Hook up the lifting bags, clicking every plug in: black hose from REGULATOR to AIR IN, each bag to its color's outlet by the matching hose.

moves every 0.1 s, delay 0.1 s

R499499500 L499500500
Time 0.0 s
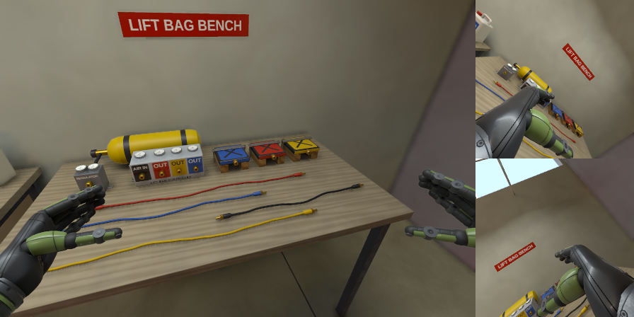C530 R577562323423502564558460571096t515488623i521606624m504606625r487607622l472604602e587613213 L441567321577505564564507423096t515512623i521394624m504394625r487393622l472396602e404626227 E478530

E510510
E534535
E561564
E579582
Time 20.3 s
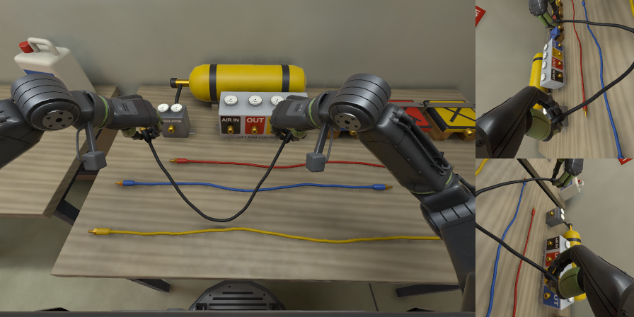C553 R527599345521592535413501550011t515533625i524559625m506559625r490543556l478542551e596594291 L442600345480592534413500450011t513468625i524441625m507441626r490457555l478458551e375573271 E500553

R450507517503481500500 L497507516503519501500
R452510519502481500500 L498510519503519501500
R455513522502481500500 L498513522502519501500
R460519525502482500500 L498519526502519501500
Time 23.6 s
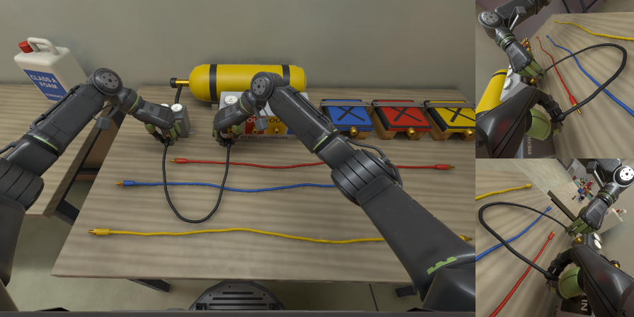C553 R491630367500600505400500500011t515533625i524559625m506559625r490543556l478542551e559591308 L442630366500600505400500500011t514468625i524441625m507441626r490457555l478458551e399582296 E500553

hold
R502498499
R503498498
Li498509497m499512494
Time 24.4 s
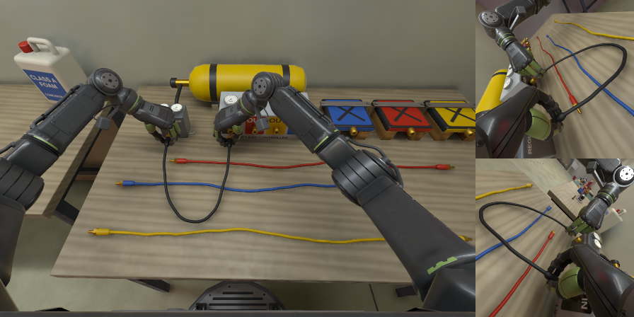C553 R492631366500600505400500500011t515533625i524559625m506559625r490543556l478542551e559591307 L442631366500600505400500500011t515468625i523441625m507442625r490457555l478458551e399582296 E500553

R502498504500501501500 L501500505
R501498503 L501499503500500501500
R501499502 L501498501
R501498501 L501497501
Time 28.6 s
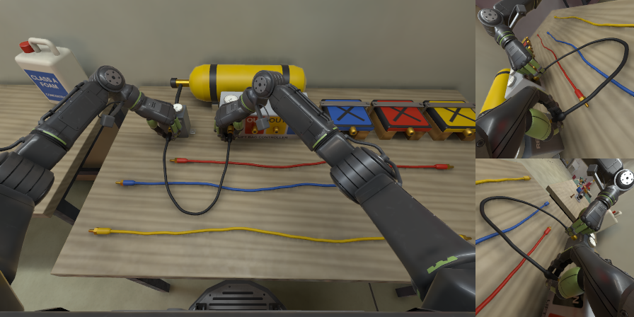C553 R492630372500599513400500500011t517533625i524560626m506558625r490543556l478542551e558590309 L442631372500599511400500501011t515467625i524441625m510441625r490457555l478458551e402582299 E500553

R501499499503501500500t500499500i500501500m500501500 L500498498503499500500t500501500i500499500m500499500
R501499497504500500500t500497500i500503500m499503500 L500498497504499500500t500503500i500497500m501497500
R501501491507500500500t500496500i500505500m499505500 L500500492507500500500t500505500i500495500m501496500e484502486
R501502485509500500500t499496500m500505500r500498504l500499501 L501502485510500500500i500495500m499495500r500502504l501502502
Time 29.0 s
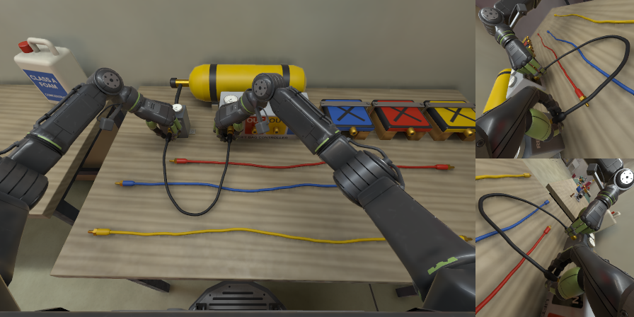C553 R492630371500598517400500500016t517530625i524562626m506561625r490543556l478542551e560591307 L442631371500599516400500500016t515470625i524439625m509438626r490457555l478458551e400583296 E500553

R501502480510500501500t498498500i500502500l501498505 L501502480511500500500t500502500i500498500m498497500r500501503l500501503
R500502479511500501500t498507500i500493500m501495500r500497510l501498508 L501502479511500499500t500493500i500505500m497507500r500502510l501502508
R501503483510500500500i500493500m500495500 L501502483510500499500i500505500m498507500
R501502487508500500500t500508500i500493500m500495500 L501502487509500500500t500493500i500505500m499507500
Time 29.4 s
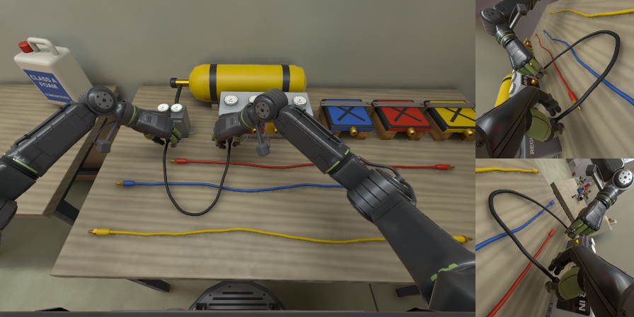C553 R492632364500595532400500501015t515531625i524562626m506562626r490540563l479539558e568598301 L442632364500595531400500500016t515469625i524438626m507439626r490459563l479460557e390585286 E500553

R500501492t500507499i500493499m500495499l500500501 L501501492t500494499i500505500m500507499l500500501
Rt500507499i500493499m500495500 Lt500494499i500505500m500506499
Rt501507499i499493499m500495500 Lt501494500i500506500m500506500
Rt501503499i499493499m500495500 Lt500495499i500506500m499502499
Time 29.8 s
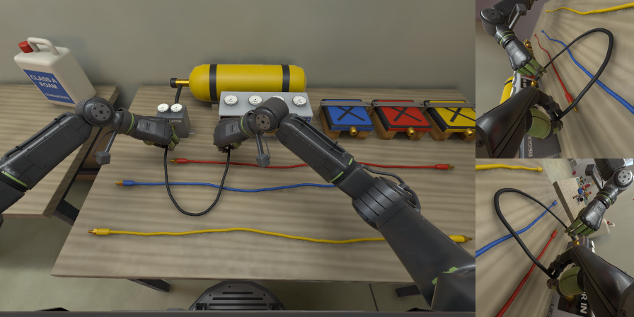C553 R492632362500593537400500501005t514535625i525555626m506556625r490540566l479539560e571601298 L442633362500593537400499500006t515465625i524444626m507444626r490459566l479461560e386586281 E500553

R501499499m500495500 L500499499t500498499i499507499
R501499501i499498499m500494500 L500500501500500500500i499508498
R502499506m500494499 L501499505t501488497i498505498m500506498
R502499510t502513497i498494498m500496498r500501499 L501497510t502475492i497510496m499511495r500500497l500500498
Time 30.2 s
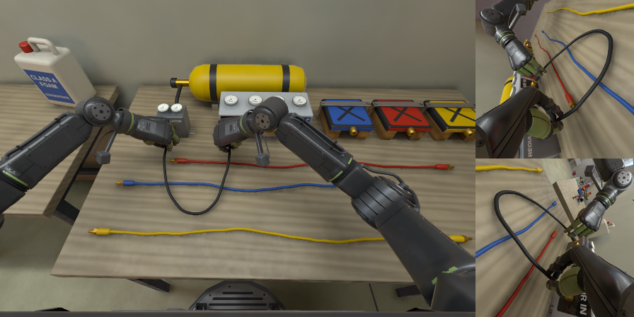C553 R492632363500593537400500501005t514532626i524553626m506552626r490540566l479539560e571601299 L442633362500593537400500500006t515467625i525448626m506444626r490459566l479461560e387586281 E500553

R503499514501500500500t503525492i497488496m499491495r500500498l500500498 L500497514t504465485i495515493m499516492
R503499517t503535485i495482493m498486491r500500497 L500497517t504463483i495518492m498517491r500500497l501500497
R502498518t502537483i494480492m498483490r500500497l501500497 L500497519r500500497
R503497520i496480491r500500497 L500497520r500500497l501499498
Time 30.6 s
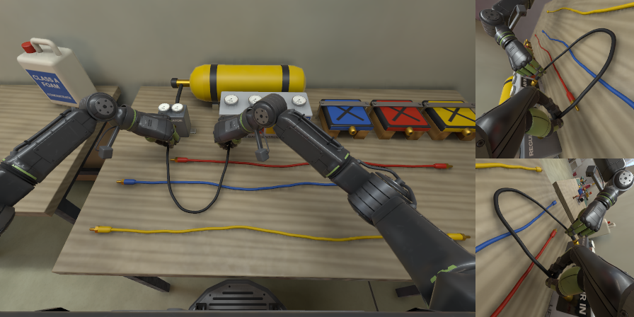C553 R491632367500593536400500500003t517536625i521554627m507553626r490540564l479539558e569600303 L442633367500593536400500501002t517462625i520445626m510445626r490460563l479461557e389587287 E500553

R503498519r500500497l501501498 Lt503466483i500520491r500500497l500500498
Rt500535483r500500497l500500498 L499499515r500500497l500500498
Rr500500497l500500498 Ll500500498
Ri495479491r500501497l500500498 Lr500499497l500499498
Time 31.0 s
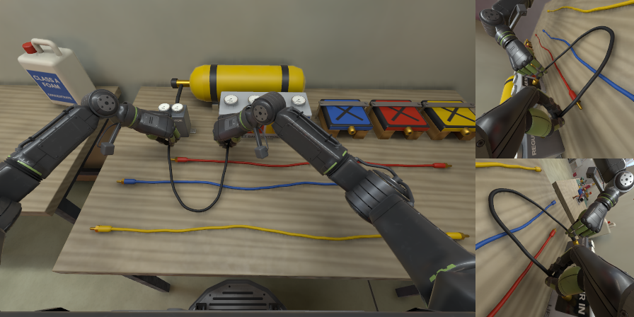C553 R491632368500593536400500500002t519537625i524554627m505553626r490540560l479540555e567599304 L442632369500593536400500501002t521462625i526446626m510445626r490460559l479460554e391587289 E500553

Rl500501498 Li493519492l500499498
R504498517r500501498l500501498 Ll500499498
R504498518l500501498 Li495520491r499499499
R504498520r500501499 Ll500499499
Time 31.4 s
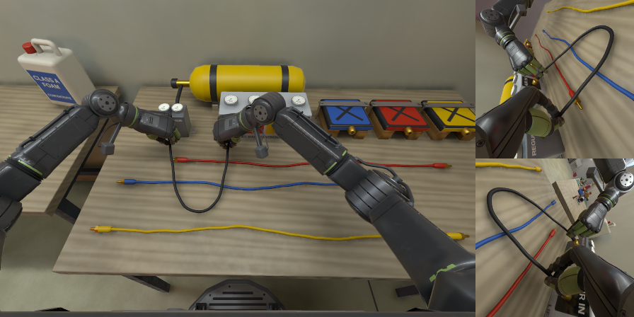C553 R491632368500593535400500499002t521537625i526554627m505553626r490541558l478541552e567599304 L442632369500593536400500501000t521461624i519445626m509445626r490459557l478459552e391587289 E500553

R504498522i493479491r499501499l500501499 Lr499499499
R505497522r499501499 Lr500499499
R505497522r499501499 Lr500499499
Rr500502499
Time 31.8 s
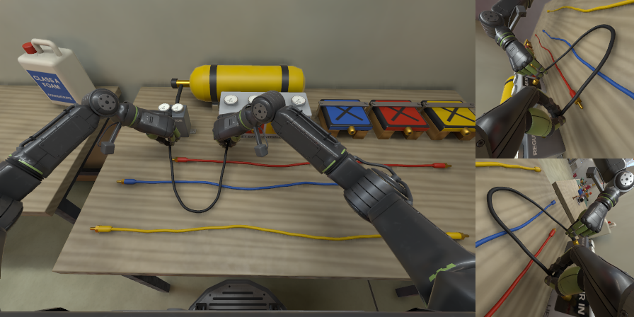C553 R491632370499593535400500499001t521538625i523555627m505553625r490542556l478542551e567599305 L442632370500593536400500502000t524461624i525446627m510445626r490458556l478458551e391587290 E500553

hold
hold
R504499512 L499500507
R504499506 L499500503
R504500499 L499501499
